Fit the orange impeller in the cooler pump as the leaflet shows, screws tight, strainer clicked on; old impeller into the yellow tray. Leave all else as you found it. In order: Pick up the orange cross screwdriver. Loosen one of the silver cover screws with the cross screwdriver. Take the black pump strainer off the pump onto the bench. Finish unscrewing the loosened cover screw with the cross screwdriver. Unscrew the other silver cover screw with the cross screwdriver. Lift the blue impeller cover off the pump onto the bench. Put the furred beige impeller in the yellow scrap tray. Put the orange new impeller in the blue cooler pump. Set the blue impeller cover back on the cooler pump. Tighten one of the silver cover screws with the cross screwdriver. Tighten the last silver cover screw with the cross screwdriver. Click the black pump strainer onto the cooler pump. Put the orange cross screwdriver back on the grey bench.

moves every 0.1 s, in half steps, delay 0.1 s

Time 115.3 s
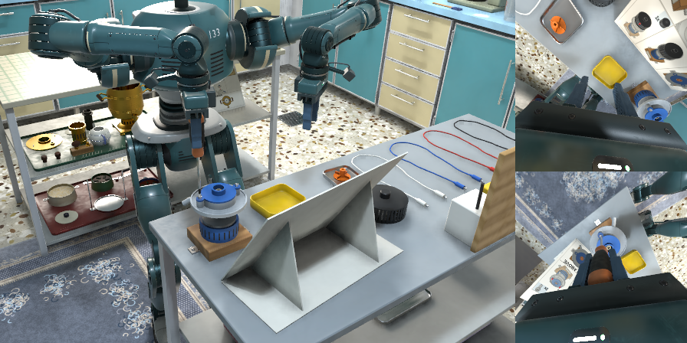C531 R468634499500600500499500600029e394578514 L537645550500600500462500407046e576588614

R503500503500618500500
R503498503500618500500
R504498501501620501500
R504498501500620500500e511472517
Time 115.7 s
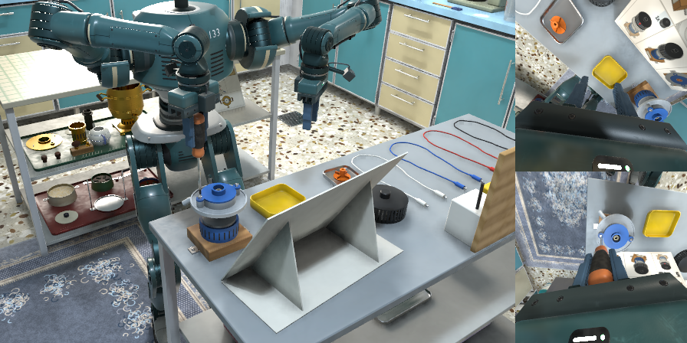C531 R468634499500600500568500573029e395574516 L537645550500600500462500407046e576588614

R503500500500620500500
R503500500500620500500
R504498499500620500500
R503498497501618501500e515470521
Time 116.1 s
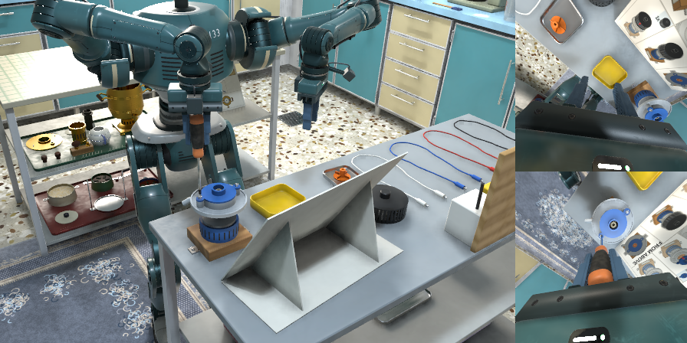C531 R469634499500600500600500495029e396569519 L537645550500600500462500407046e576589614

R503498497500620500500
R501500499500620500500e510482513
R500502497500612500500
R500510497501570501500e506498500
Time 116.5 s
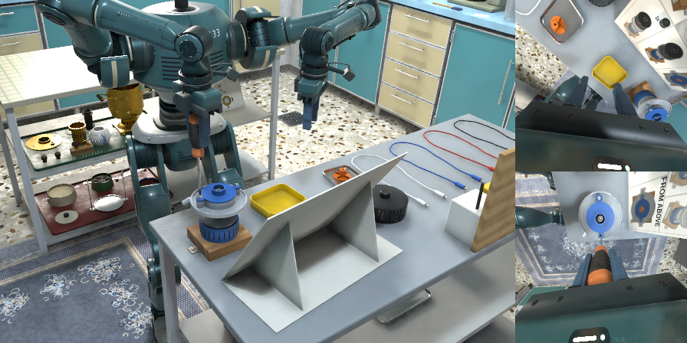C531 R470633499500600500561499420029e399564523 L537645550500600500462500407046e576589614

R501514499500520500500e503506494
R500512503500460500500
R497506503500414500500
R497506503500392500500
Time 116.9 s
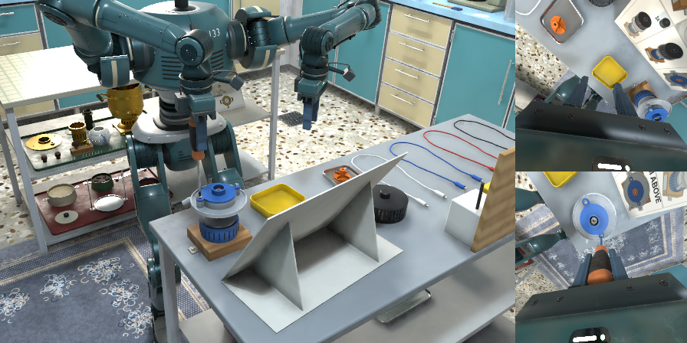C531 R470635499500600500544500410029e400564523 L537645550500600500462500407046e576588614

R497506503500388500500
R497506503500386500500
R496506501501386501500
R497506500503386500500e492524486
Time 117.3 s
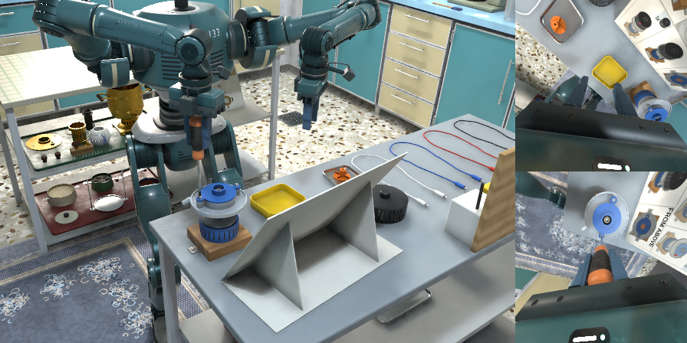C531 R469635499500600499595500468029e397570519 L537645550500600500462500407046e576588614

R497506500503386500500
R496506501501386499500
R496506501501386499500
R496506499503386500500
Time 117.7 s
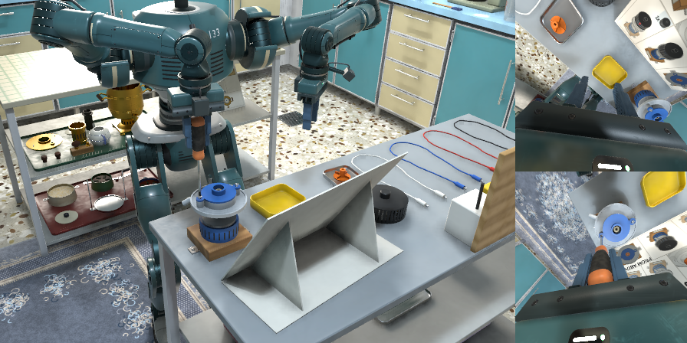C531 R469635499500600499589501546029e395574516 L537645550500600500462500407046e576588614

R497506497503386500500e496522490
R497506497503386500500
R499506499501386501500
R499506499501386501500
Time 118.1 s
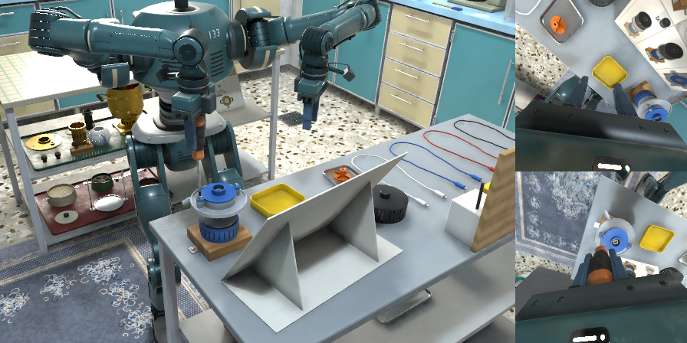C531 R468635499500600499527501596029e394579514 L537645550500600500462500407046e576589614

R499506499503386500500e499516493
R499506499503386500500e499508496
R499506499503394500500
R500506500501432501500
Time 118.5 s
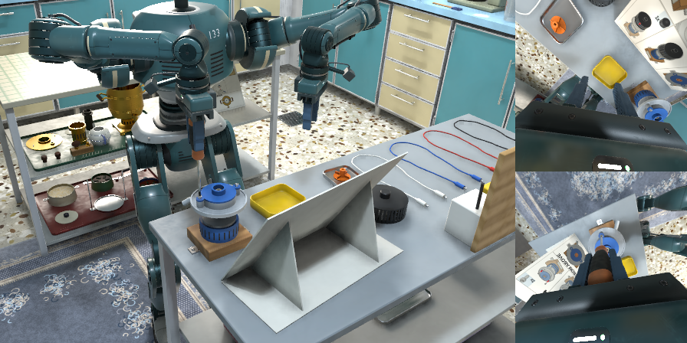C531 R468635498501600499449501586029e394582513 L537645550500600500462500407046e576588614

R499506501501472501500
R499506501
hold
hold
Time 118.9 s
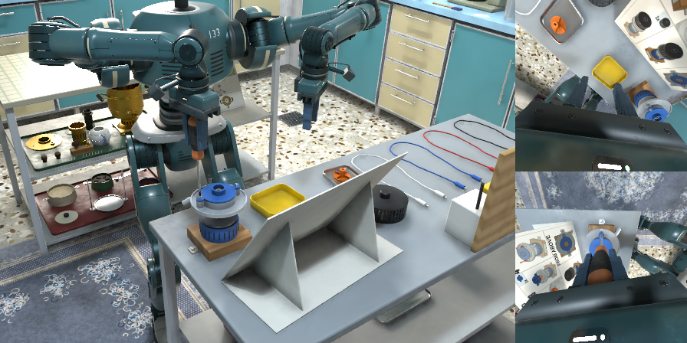C531 R468635498501600499426501567029e394583512 L537645550500600500462500407046e576588614

R499492501 L480504483500508500503
R499480501 L459508467500516500500
R496470499 L437510450500524500500
R493472499 L427512440500528500500e462482414
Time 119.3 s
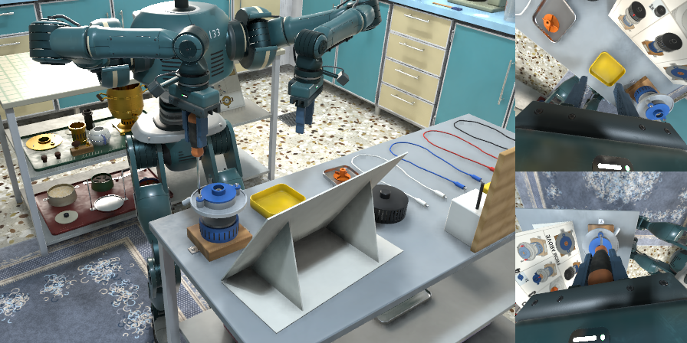C531 R468632498500600500426500567029e394582512 L529646544500600500453500412049e573587604

R486476494500498500500 L420514433500532500500e452484406
R473482487500494500500 L420514433499532499500e447492409
R452488480501488499500 L417514433497532500500e444502412
R432494474500482500500 L417514433499532501500e440506416
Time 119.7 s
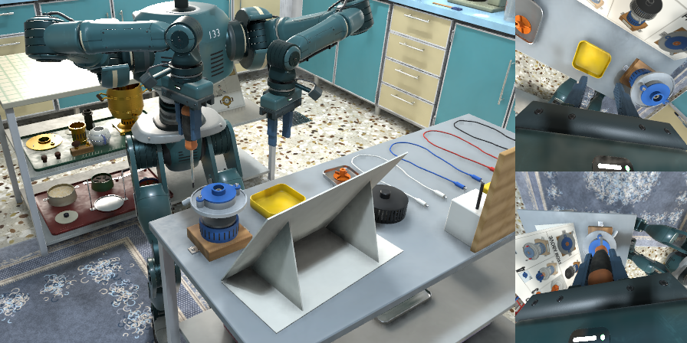C531 R464628496500600500424500565029e392581513 L514649532501600500436501423049e564585590

R415498466500480500500 L417514433499532501500e432506421
R407500460501478501500 L417514433500532500500
R403502461501476501500e428516515 L418514432499532499500
R404502460500476500500 L420514433497532500500
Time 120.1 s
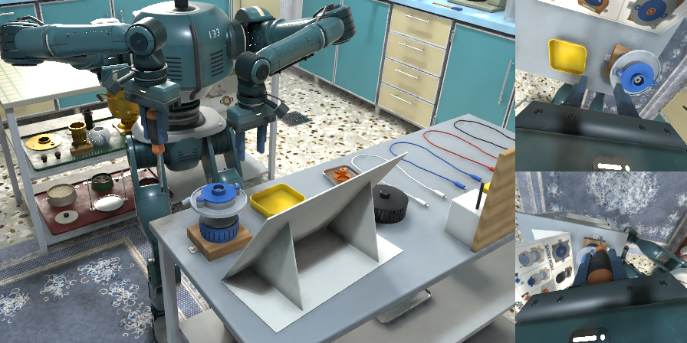C531 R446627489500600500415500552029e378584514 L496652518500600501420501440049e550586572

R405502461500478500500 L424520437497532500500
R411500464500478500500 L432528443497528500500
R428500470500482500500 L456540462499518501500
R451500479500488500500 L482544484
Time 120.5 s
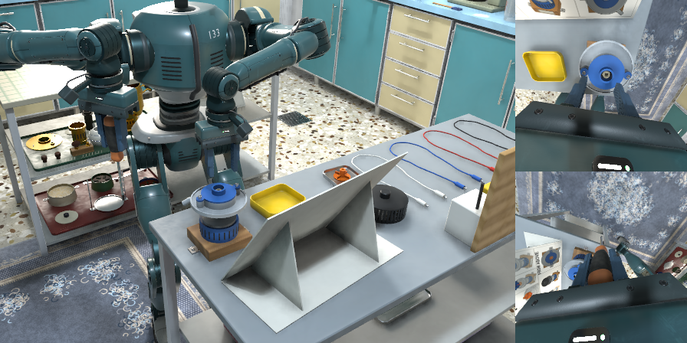C531 R425628480501600500407501536029e362590519 L480658505500600501409500459049e531594559

R476500490 L500530497
R493500499499498501500
hold
R500500500 L500500500
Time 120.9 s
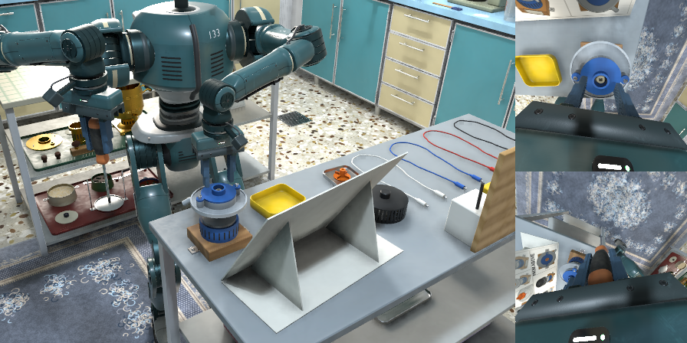C531 R422628479500600500406500534029e360590520 L480662505500600500409500460049e531596558

hold
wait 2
L500514500
L501526499
L501532499501498499500
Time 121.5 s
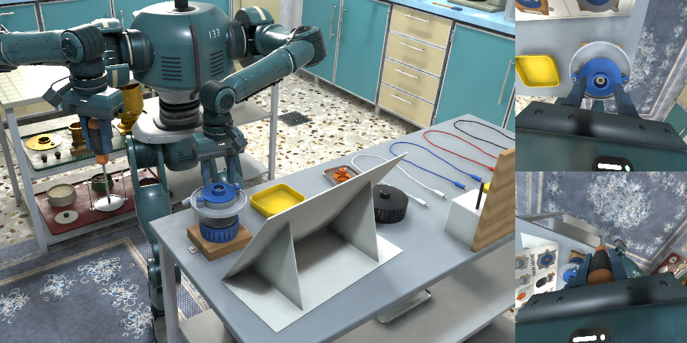C531 R421628479500600500406500534029e360590520 L480665504499600500409499460049e531597558

L501526499
L500516500
hold
L500500500
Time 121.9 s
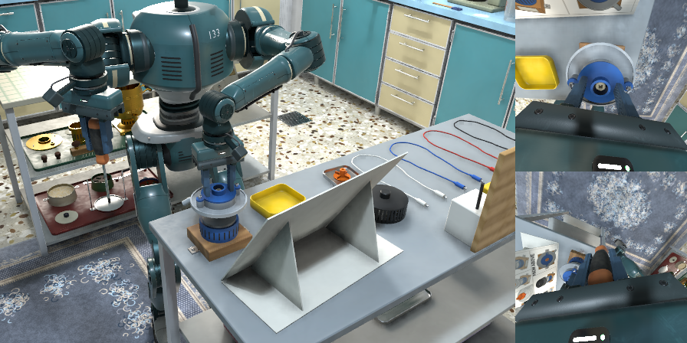C531 R421628479500600500406500534029e360590520 L480668504500600501409500459049e530599557

L500500500499500501460
L500500500499500501460
L500500500500500500460
L500500500501500499464
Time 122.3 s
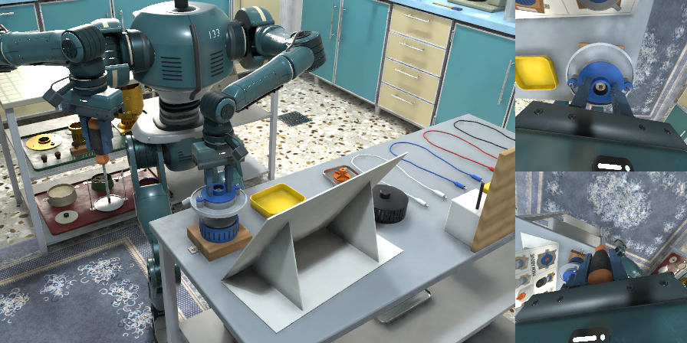C531 R422628479500600500406500534029e360590520 L480669504500600500409500459033e531599557

hold
L500500500
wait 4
L500492500
L500484500
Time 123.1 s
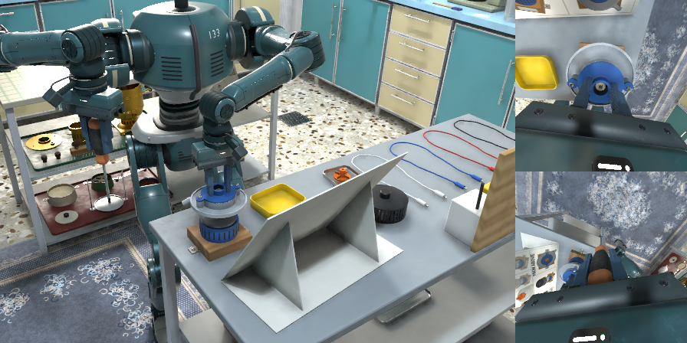C531 R421628479500600500406500534029e360590520 L480668504500600501409500459032e531599557

L500480500
L500482500
L500488500
hold
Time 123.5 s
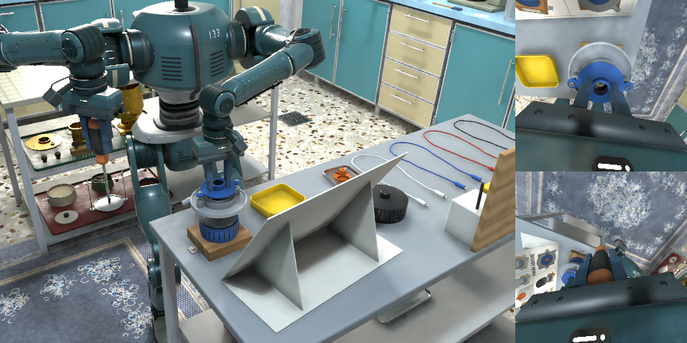C531 R421628479500600500406500534029e360590520 L480664504500600501409500459032e531597558

hold
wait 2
L503474503
L510452510e514468514
L532456535500496500500e542462528
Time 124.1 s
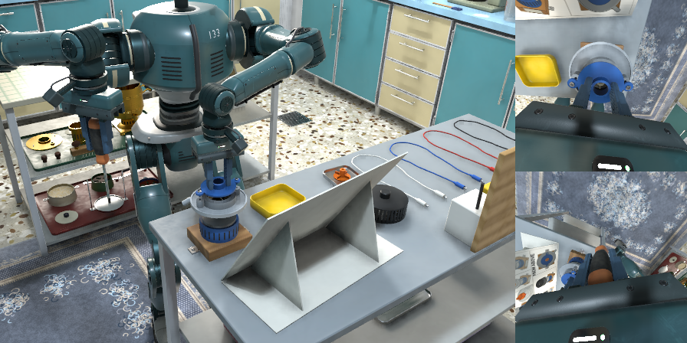C531 R421628479500600500406500534029e360590520 L480663504500600501409500459032e531596558

L555480561500492500500
L573498574501490501500
L576506577501488501500
L576510580503488500500
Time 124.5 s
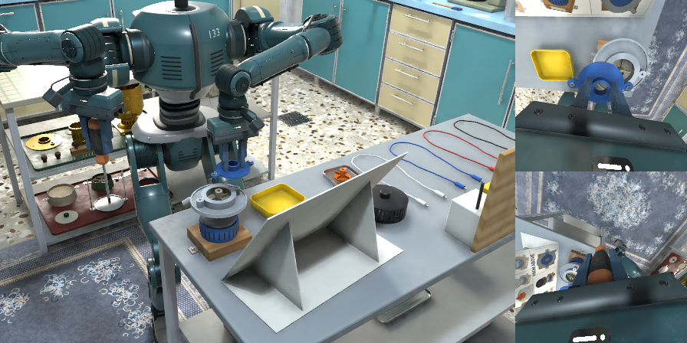C531 R422628479500600500406500534029e360590520 L490657515500600499411500455032e544590566

L575514581503490500500
L573520580503490500500e569498575
L573528577500488500500
L570534574500488500500
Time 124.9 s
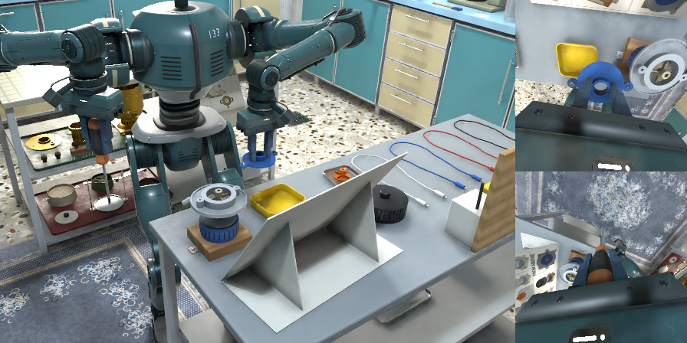C531 R421628479500600500406500534029e360590520 L506660531500600500415500448032e560590581

L569542572501490501500
L566550570503490500500
L563556567501490499500
L562558565500490500500
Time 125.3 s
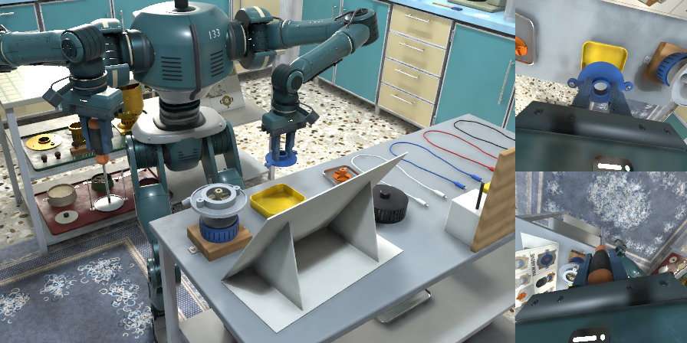C531 R422628479500600500406500534029e360590520 L523670548500600500420500440032e575597602

L562558565500490500500
L562558565500490500500e524530586
L558562561500490500500
L546568547500492500500
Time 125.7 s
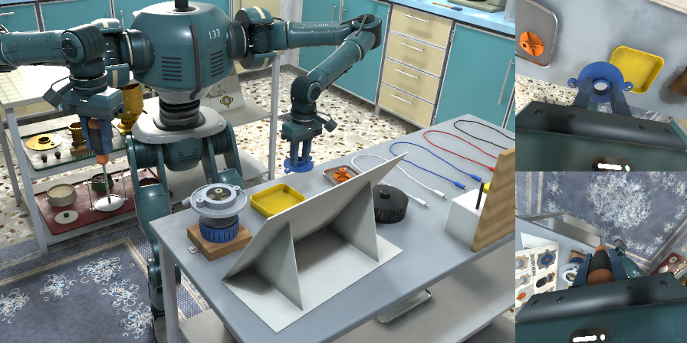C531 R422628479500600500406500534029e360590520 L535681560500600500424500435032e579603615

L532572535e507540538
L518564518500498500500e503536514
L506552506
L500534500
